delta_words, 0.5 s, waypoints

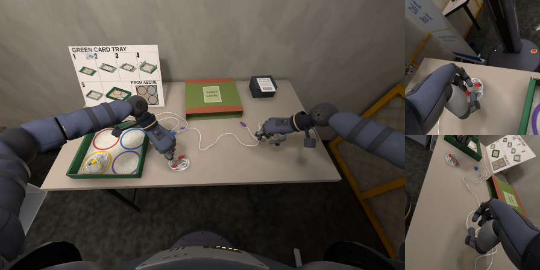R 259 565 368, 0 100 0, -92 0 40, 6, tips 17 32 106, 18 62 108, 6 44 75, -10 40 66, -21 39 59. L -153 595 326, 0 100 0, -76 0 65, 6, tips 18 -32 106, 18 -62 108, 7 -44 74, -10 -40 66, -21 -39 60. Base. Head 0 54. Camera 1462, 0 81 58, 100 0 0

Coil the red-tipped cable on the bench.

R right 0 open 1t501500500i500500500m500500499r500500500l500500500 L left 9 up 5 ccw 22 close 1t500500500i500501500m500500500r500500500l500500500 B500500500
